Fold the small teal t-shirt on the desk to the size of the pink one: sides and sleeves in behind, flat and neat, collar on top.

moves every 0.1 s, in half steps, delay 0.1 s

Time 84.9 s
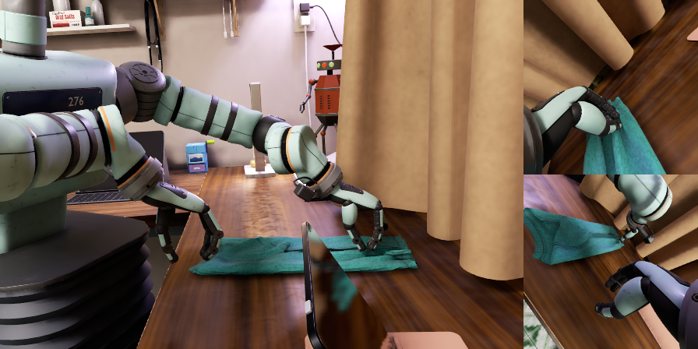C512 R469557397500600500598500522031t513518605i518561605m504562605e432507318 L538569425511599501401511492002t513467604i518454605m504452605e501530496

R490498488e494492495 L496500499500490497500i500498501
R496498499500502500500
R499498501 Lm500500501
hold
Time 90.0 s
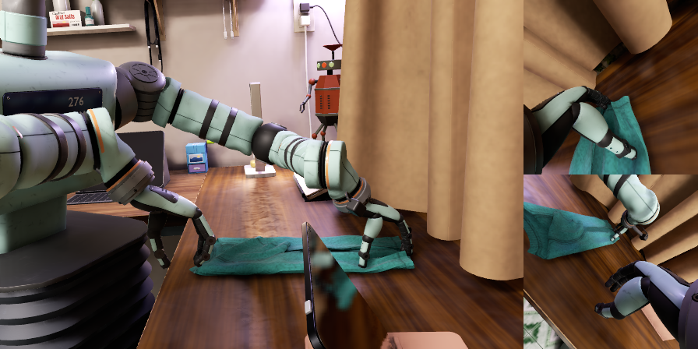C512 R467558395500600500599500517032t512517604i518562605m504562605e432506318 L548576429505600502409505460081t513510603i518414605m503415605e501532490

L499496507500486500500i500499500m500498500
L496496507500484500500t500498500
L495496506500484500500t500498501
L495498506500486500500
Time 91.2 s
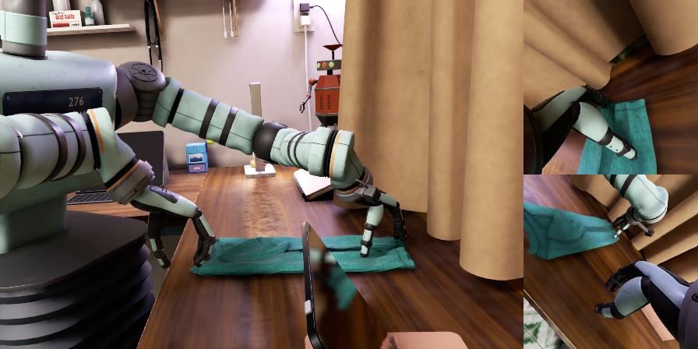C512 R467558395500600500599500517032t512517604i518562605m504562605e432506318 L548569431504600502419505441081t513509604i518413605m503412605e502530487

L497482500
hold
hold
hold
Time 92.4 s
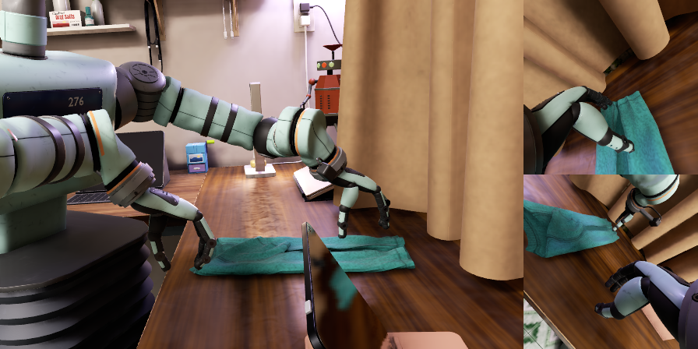C512 R468558394500600500599500517031t512517604i518561605m504562605e431507317 L537562430503600501404503471069t513499605i517419606m503418605e502529497

R500500494t501505500i500498500m500499500 L460484496500532503500t500500499i500501499m500504500
R498500496t501500500i500501500 L460484496500532503500t500497499i500503499m500505500
R498500496t500504500i500497500m500498500 L459484494500532503500t500498500i500501500m500501500
R501500496500502500500t500499500i500501500m500501500 L456486494500534503500t500489500i500508500m500504500
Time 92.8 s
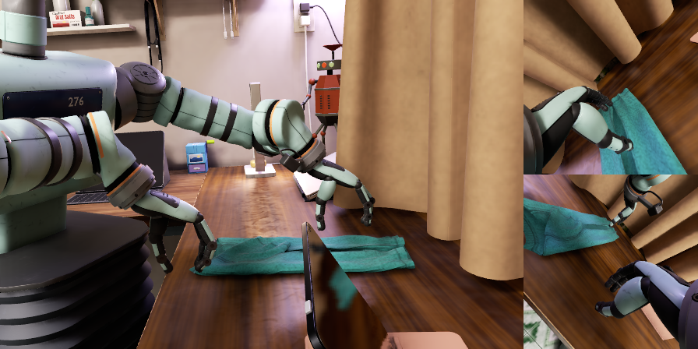C512 R468559393500600500599500517029t513519604i518561605m504561605e429507316 L528559429501600501400501495064t513498604i517422605m503422605e501529502

R501500496i500499500m500499500 L455488493500534503500t500497500i500503500m500502500
R500500494 L454490490499532501500t500496500i500505500m500505500
R500500494 L453492489499532501500i500501500m500502500
R500500494m500501500 L452494487500532503500t500492500i500506500m500503500
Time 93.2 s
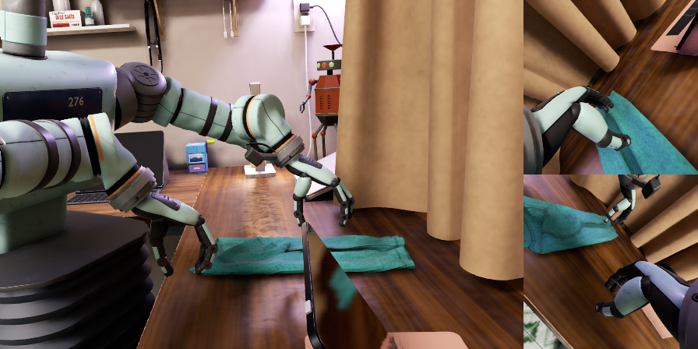C512 R469559392500600500599500516028t513519604i518560605m504560605e428507315 L518557427500600500402500521054t513493605i517427605m503426605e499530506

R500500494m500500501 L452496487500532503500t500499500i500502500m500502500
R500500497t500501500 L450498486499532501500t500496500i500505500m500505500
R500500497m500499500 L450498486500530500500i500504500m500505500
R498500496 L451500485500528500500t500496500i500505500m500505500
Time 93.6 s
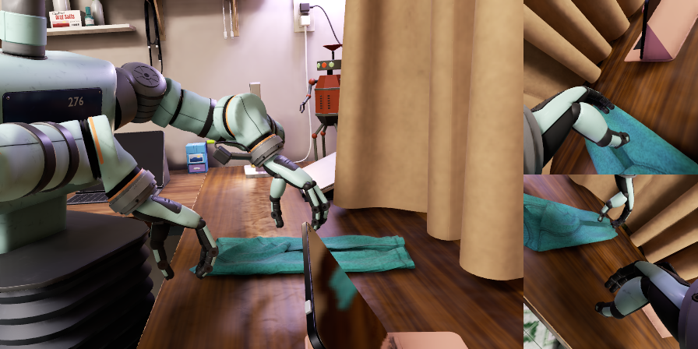C512 R469560390500600500599500516028t513519604i518560605m504560606e427507315 L507557424500600500410500544046t513489605i517432605m503430605e498532507

R500500494 L451502485500528500500i500504500m500505500
R501500496 L451504485501528501500t500494500i500504500m500502500
R500498497500502500500i500499500 L453504483500526500500t500499500i500502500m500502500
R498498496 L454504484500526500500t500497500i500503500m500502500
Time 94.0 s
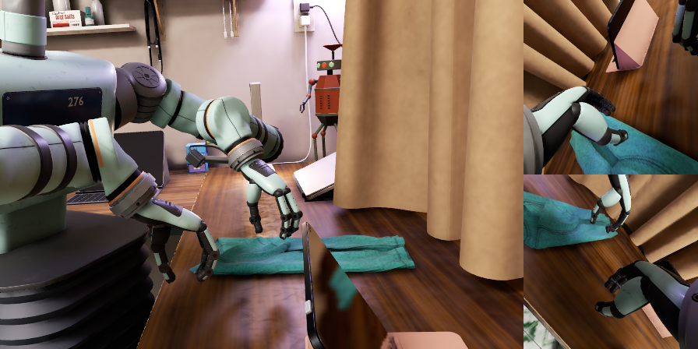C512 R470561389500600500599500516027t513519604i518560605m504560605e427508314 L497559421500600500422500562037t513484605i517436605m503434605e497535505

R498500496 L456504486499524501500t501487497i500509498m500506499
R500500497 L459504486499522501500t500497500i500504500m500504500
R500498497m500499500 L460504484500522500500t500498500m500501500
R500498497 L463504487500520500500t500494499i500504500m500503500
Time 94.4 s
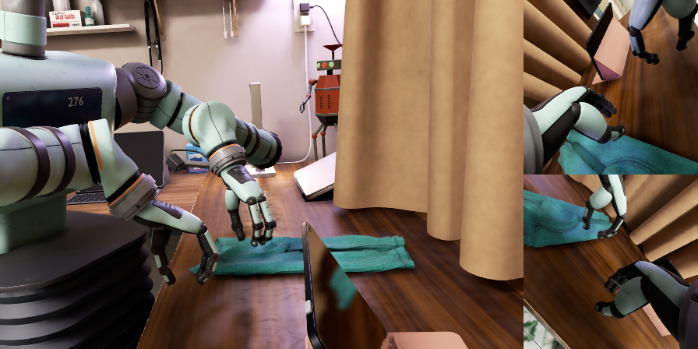C512 R470561388500600500599500515027t513519604i518559605m504559605e426508313 L488560418500600500434500575027t513479604i517441605m503438605e496538503

L467502488500518500500t499502500i500499500m500501500
R499498499 L469502490500516500500t500495499i500504499m500503500
R499498499 L480500495t499504501i500498500
L493498499
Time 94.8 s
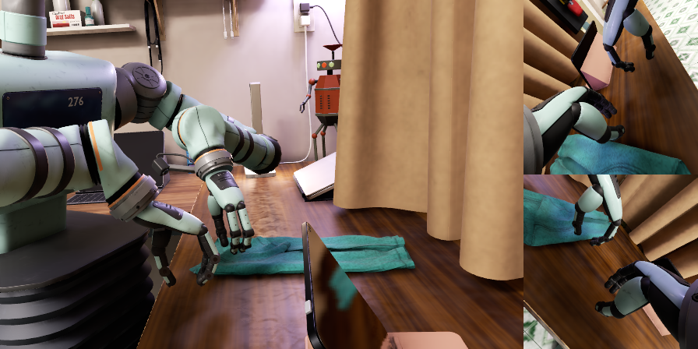C512 R470561388500600500599500515026t513519604i518559605m504559605e425508313 L482561416500600500443500582022t513476604i517443605m504441605e496539501

R499498501
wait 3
L499498501
hold
hold
B500500501
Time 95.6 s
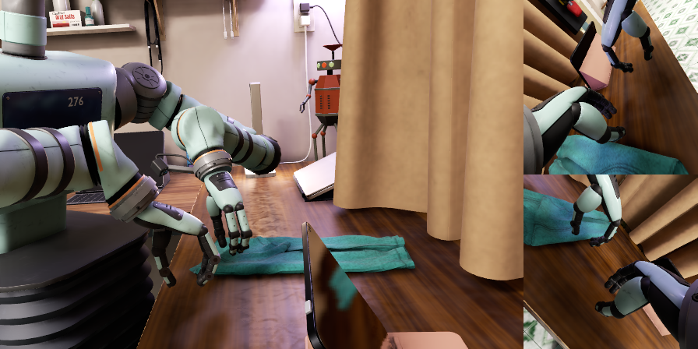C512 R470561388500600500599500515026t513519604i518559605m504559605e425508313 L482561416500600500442500582026t513480604i517441605m504441605e495540501

B497502509
B492505525
L497496506 B488507542
B484509554
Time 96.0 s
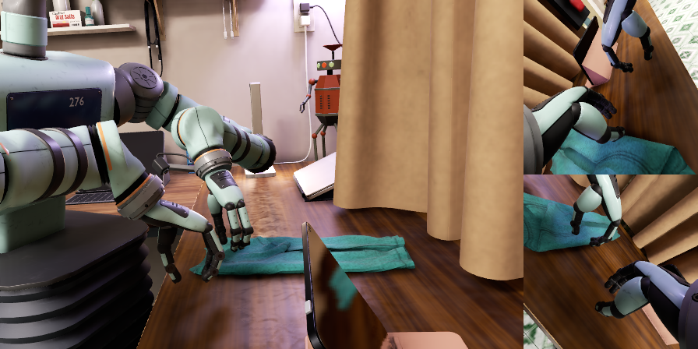C512 R472561396500600500597500522026t513519604i518559605m504559605e432508319 L482561425500600500437500577026t513480604i517441605m504441605e489539512

B481511561
B481512562
B482511559
B485508549
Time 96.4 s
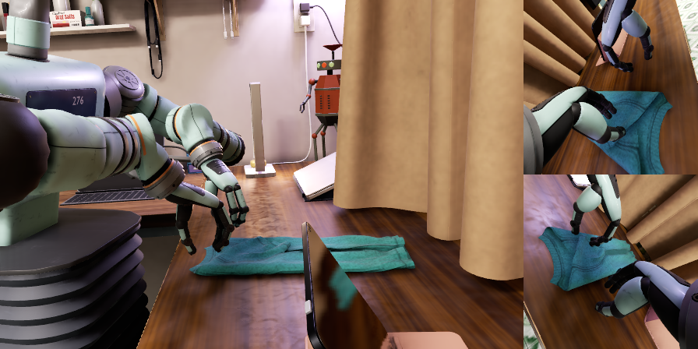C512 R472561422500600500592500540026t513519604i518559605m504559605e448508338 L477561452500600500423500564026t513480604i517441605m504441605e468540537

B490506534
B495503517
hold
hold
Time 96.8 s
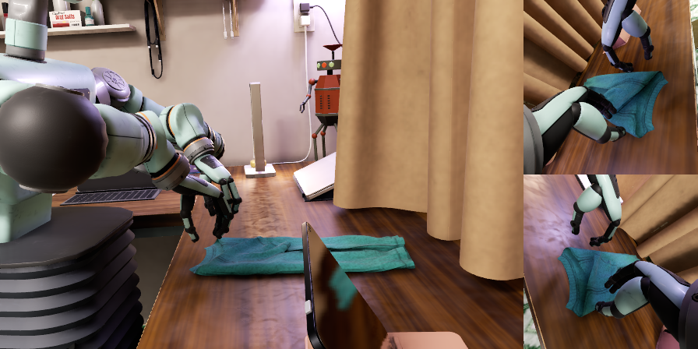C512 R472561430500600500589500546026t513519604i518559605m504559605e453508345 L474561460500600500419500559026t513480604i517441605m504441605e459540545

hold
hold
hold
hold
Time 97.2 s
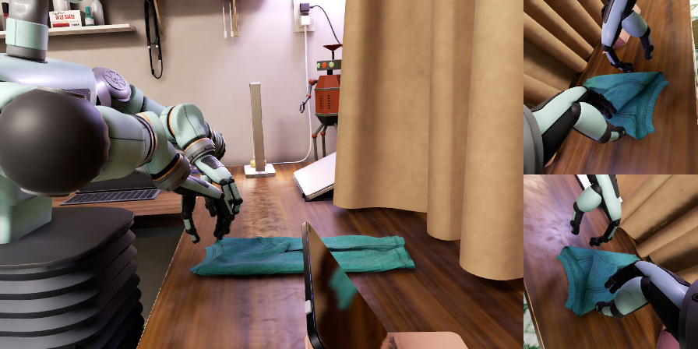C512 R472561430500600500589500546026t513519604i518559605m504559605e453508345 L474561460500600500419500559026t513480604i517441605m504441605e460540545

hold
R496512502501500499500 L499512499499500499500
R494528503503500497500 L497528497498500496500
R494534503501500496500 L497532497498500496500
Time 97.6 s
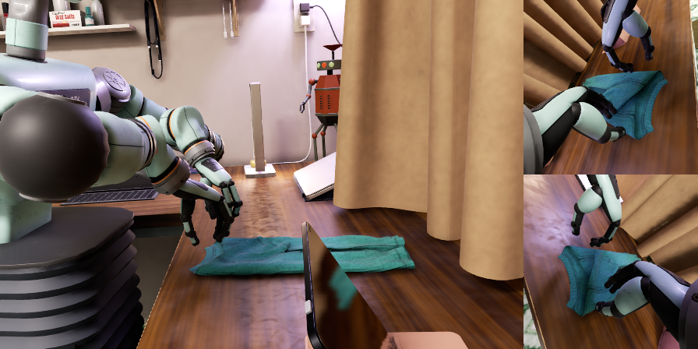C512 R471565430501600501589499546026t513519604i518559605m504559605e452511345 L474565460501600499419501559026t513480604i517441605m504441605e457542545

R494532503501500496500 L497532497497500497500
R493532504503500494500 L497534497497500497500
R493532504 L496532499498500496500
R496522502501500499500 L497520500498500496500
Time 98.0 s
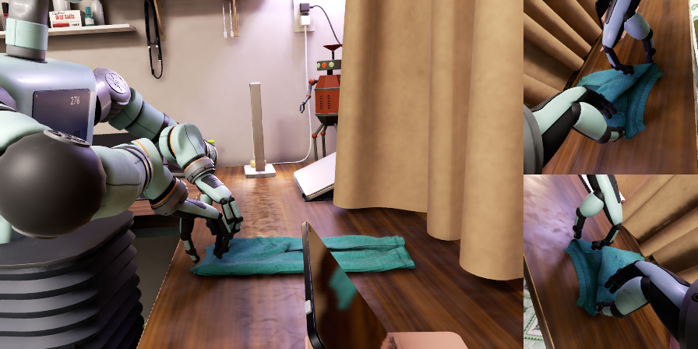C512 R470573431504600502589495546026t513519604i518559605m504559605e450519345 L474573459504600498419504559026t513480604i517441605m504441605e452547547

R497510500 L499510499
R497506500 L497508500
R499506501 L497506500
R499506501 L500506500
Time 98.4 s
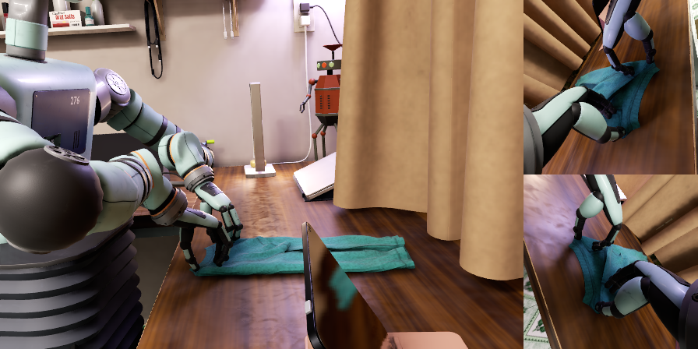C512 R470575431504600502589495546026t513519604i518559605m504559605e450521345 L474575459504600497419505559026t513480604i517441605m504441605e450548547

R497506500 L500506500
R499504499
Rt500502500i500498500m500499500 L497500500t500499500i500501501m500501501
R500502500t500507498i500496499m500498499 L500502500t500496499i500501500
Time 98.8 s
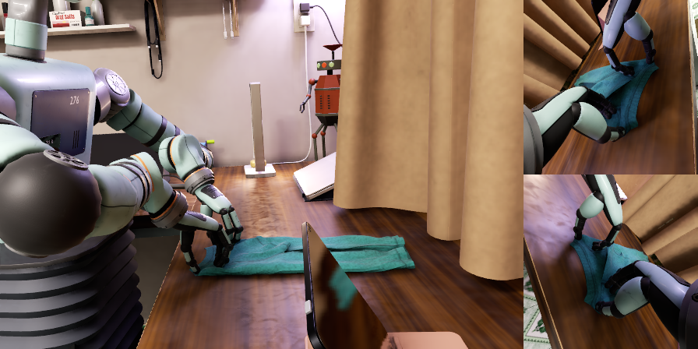C512 R470576431505600502589495546025t513520604i518558605m504558605e449522345 L474576459505600497419505559025t513479604i517442605m503442605e450549547

R501502501t501516496i499490498m500495499 L503502497t501487497i500506499m500504499
R503502503t502526491i499484495m500491498 L503502497t502477493i500513496m500507498
R503502503t503527488i499481493m500490497 L503500497t503472489i500518494m500509497
R501500501i500485494m500491497 Lt503477489i500516494m500509497
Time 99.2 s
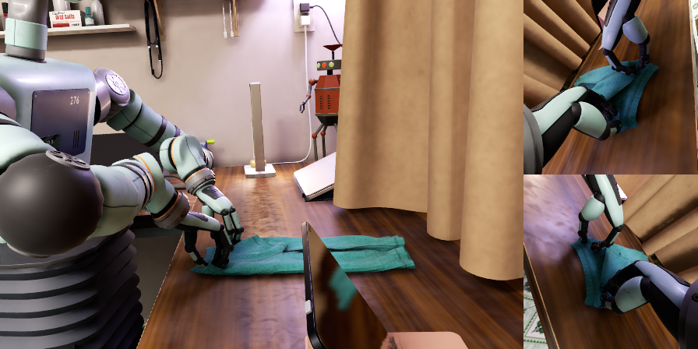C512 R471576432505600503589495546001t514537600i517549603m504551603e450522346 L475576458505600497420505559000t514461600i518451603m503448603e450549547

R501500501t502517492i500486495m500493498 L501498499t502484492i499513495m500508498
R501500501 L503498497
R501500501t502518491i499485494m500493498 L503498497i499514495
R503500503i498484494m501492498 L503498497t502487493m501505498
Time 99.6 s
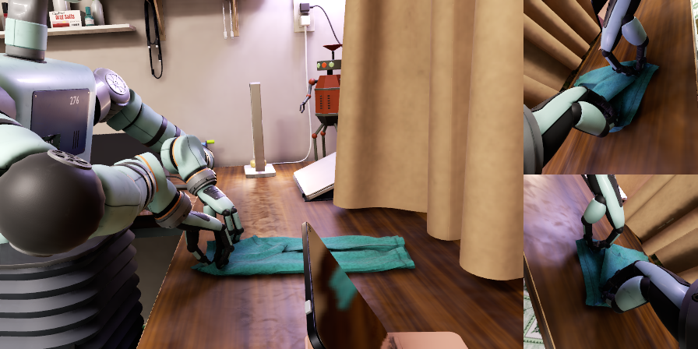C512 R472576432505600503589495546000t515537601i519549604m503550603e450522346 L475576458505600497420505559000t513459599i517451603m503452603e451549546

R503500503t502519490i498484493m501492497 L503500497t502485493i500515494m501506498
R504500501t502521489i499483492m501491496 L503500497t502485492i499515494
R504502501i501482492 L503500497t502483491i499516493m500507498
R506502503t503522489 L504500496t502481489i499518492m500508497
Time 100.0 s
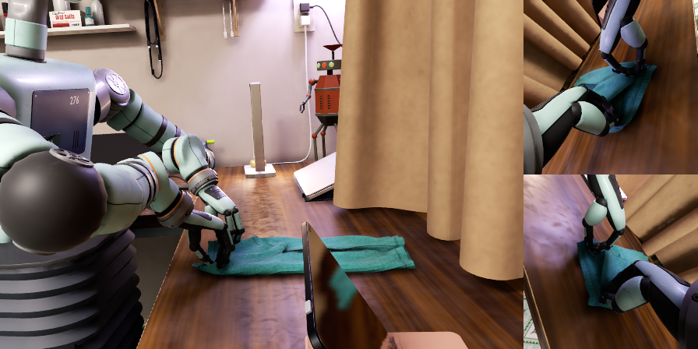C512 R473576432504600503589495546000t513537601i514549604m504548603e451522346 L476576457505600497420505559000t514460600i519452604m504453603e451549546

R506500503m500492497 L504500496t502480489
Rt502522488i499481491 Lm501506497
Rt502523488m500490496 Li500518491m501506497
Lt505479488
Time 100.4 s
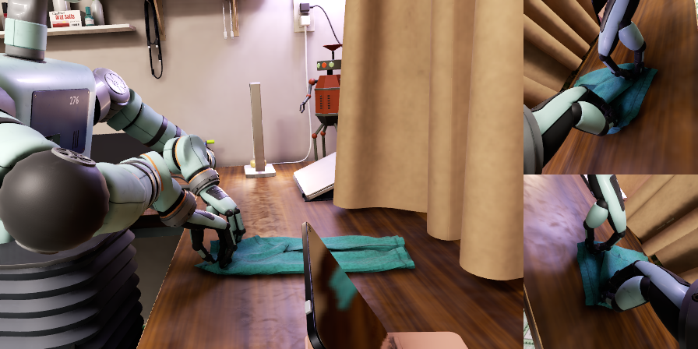C512 R474576433504600503589495546000t514537602i517549605m504548604e451522347 L477576457505600497420505559000t512459601i516452604m504455603e452549545

Ri499480491 L500500500i501519491
Rt503523487 Lm500507496
hold
Rt503524486i499479490m499490495
